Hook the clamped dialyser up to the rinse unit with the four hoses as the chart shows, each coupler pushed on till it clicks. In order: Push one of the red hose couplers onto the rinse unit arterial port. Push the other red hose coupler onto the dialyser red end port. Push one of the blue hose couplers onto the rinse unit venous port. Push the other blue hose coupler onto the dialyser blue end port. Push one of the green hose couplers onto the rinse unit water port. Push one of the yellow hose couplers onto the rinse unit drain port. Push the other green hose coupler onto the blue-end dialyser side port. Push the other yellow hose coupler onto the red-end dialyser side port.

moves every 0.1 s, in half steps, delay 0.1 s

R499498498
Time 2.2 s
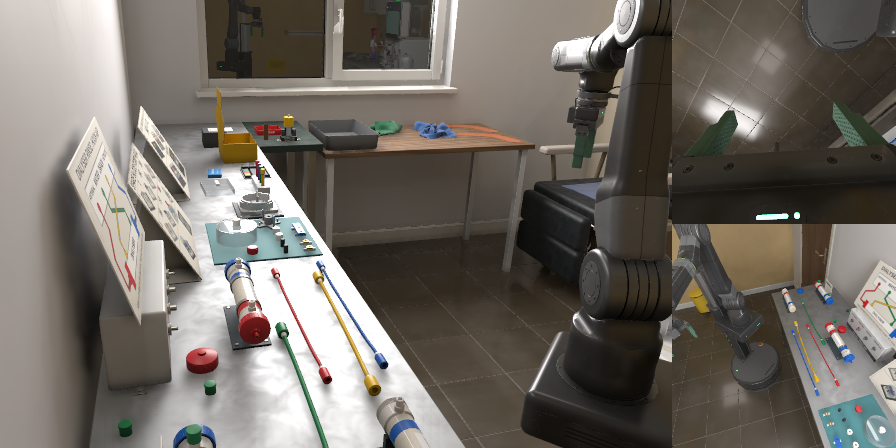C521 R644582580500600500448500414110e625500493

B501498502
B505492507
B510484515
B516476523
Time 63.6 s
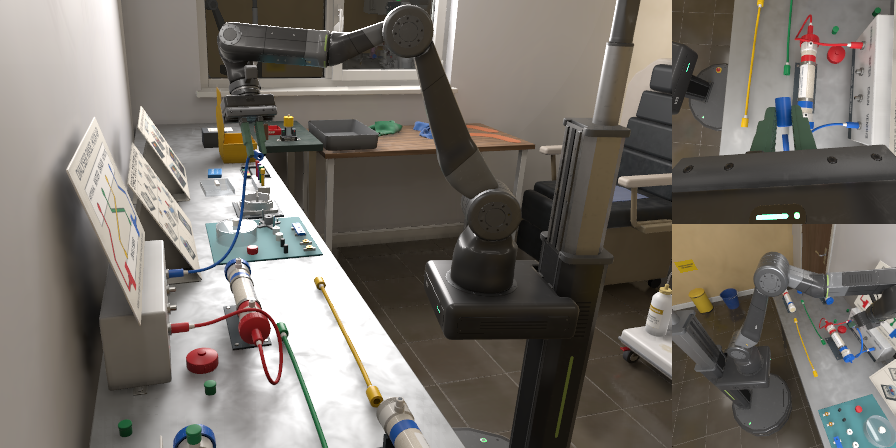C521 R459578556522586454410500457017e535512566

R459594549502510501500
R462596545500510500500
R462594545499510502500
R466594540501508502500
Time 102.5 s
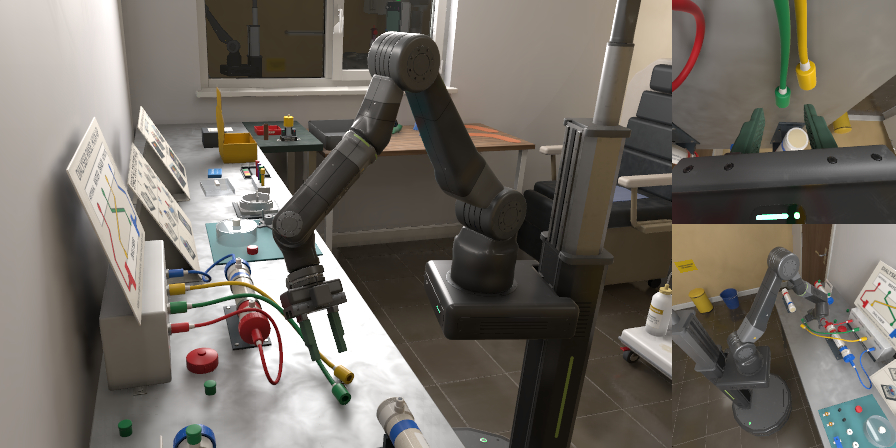C521 R502649476532580449585500553045e532523524

R509514490505504504500
R513522483509508505500
R514530479511512505500
R514532479510510507500
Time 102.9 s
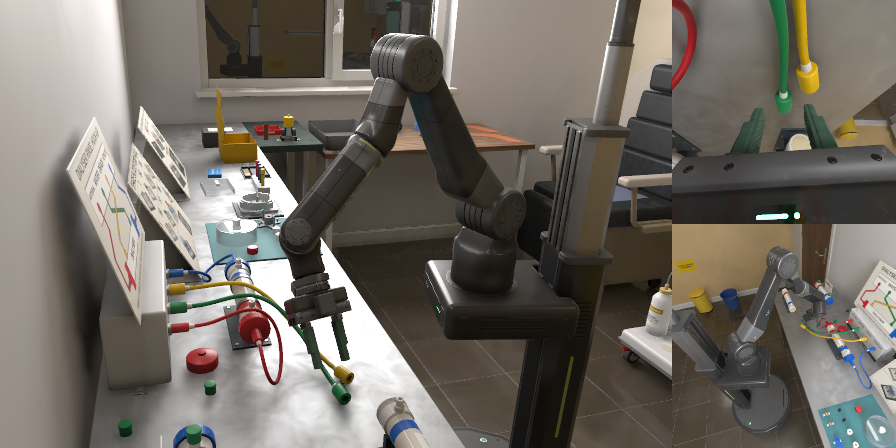C521 R503652473527583452587500549045e533523522

R514530481509508505500
R513526483
R511526484
R510524488
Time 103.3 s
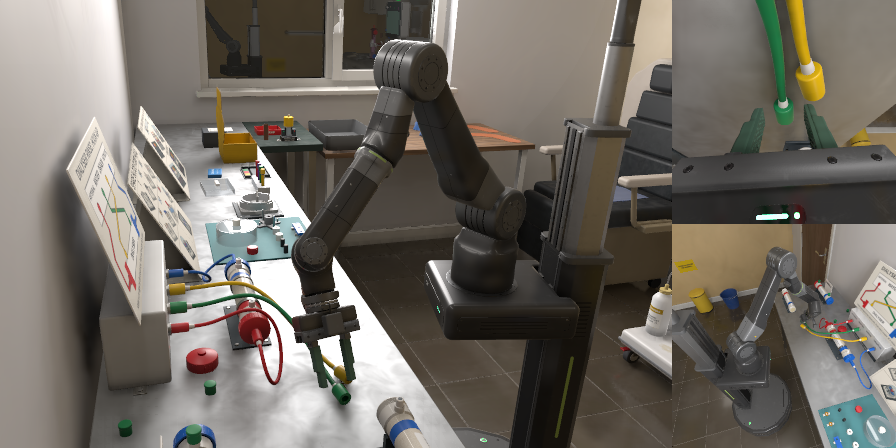C521 R506659468523586455589499545045e534526516

R509518492
R505508495
hold
hold
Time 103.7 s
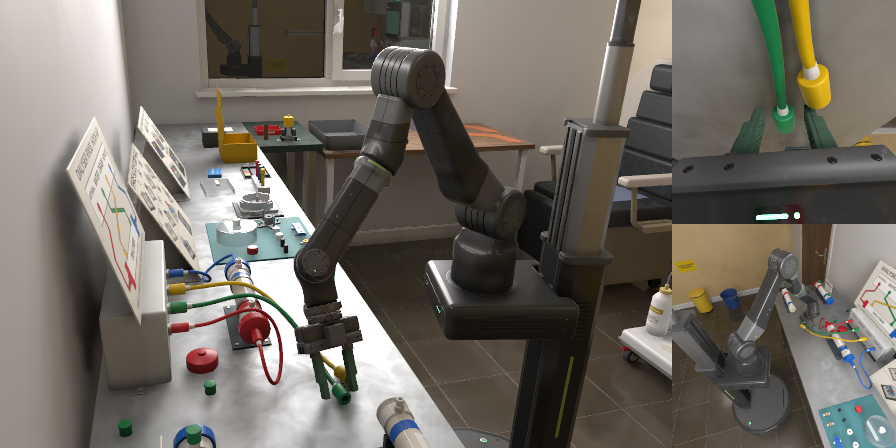C521 R507663466523586455589499545045e533529513

R501498502499500502460
R501498502499500502460
R501498502500500500460
hold
R501498502500500500475
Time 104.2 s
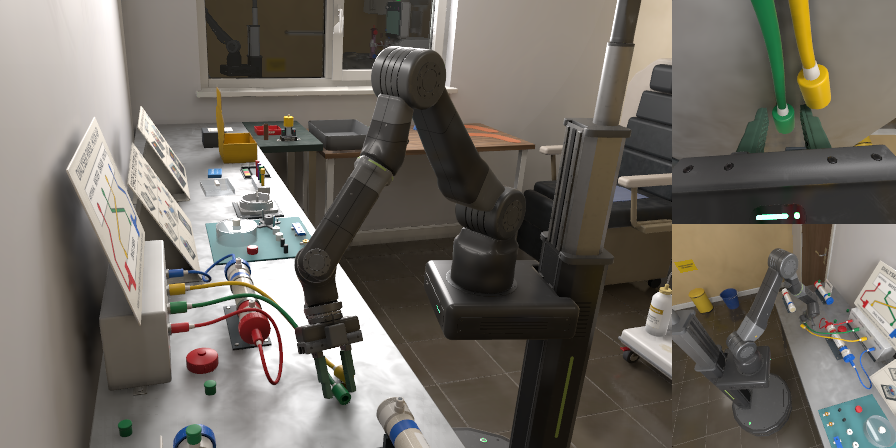C521 R507663466523586455589500545025e533529513

hold
hold
R500490508
R496478515
R492466521
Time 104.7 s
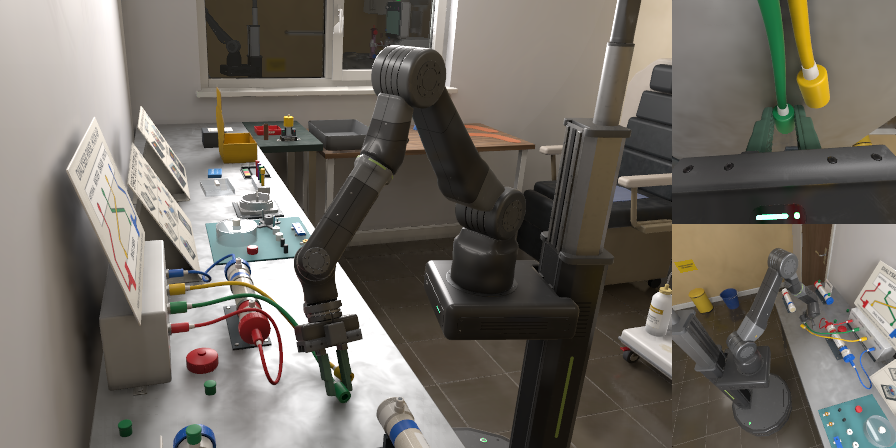C521 R507662467523586455589500545023e533528513

R489462524
R492470521
R494480513
hold
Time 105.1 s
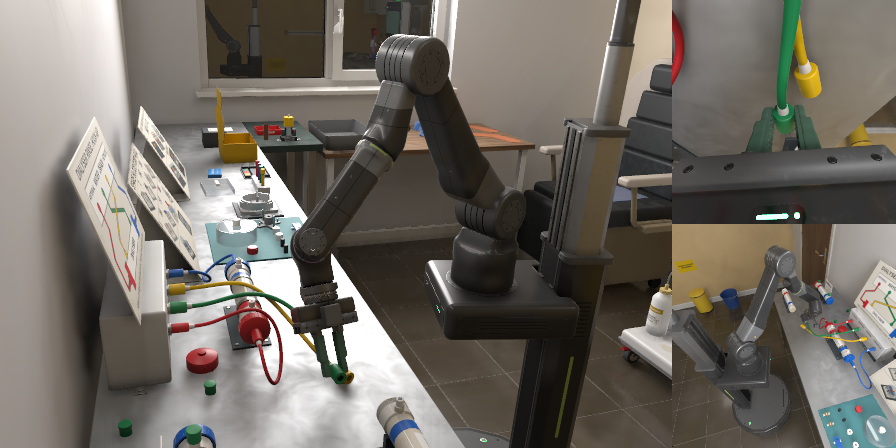C521 R505655471523586455589500545023e535524518

R501496502
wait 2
R493486509506498502500
R484472518513496504500
R472454532524494505500
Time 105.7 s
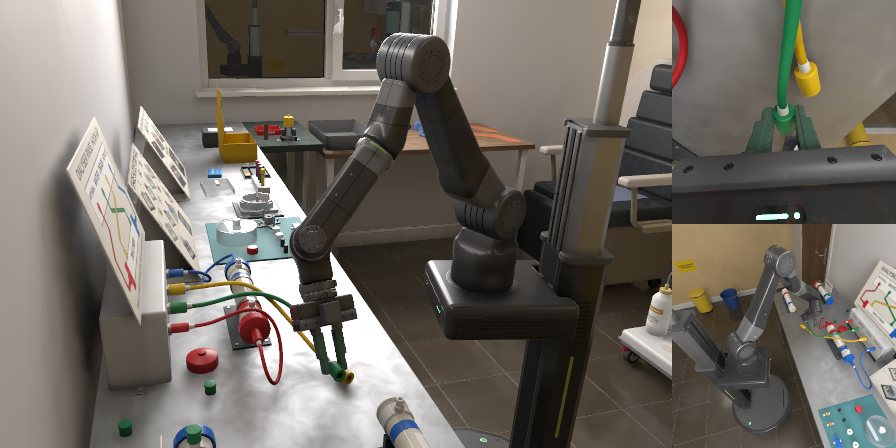C521 R504654472523587456589499545023e536523519

R461438543531492507500
R452422553538492511500
R446414559544490514500
R441410560545490517500
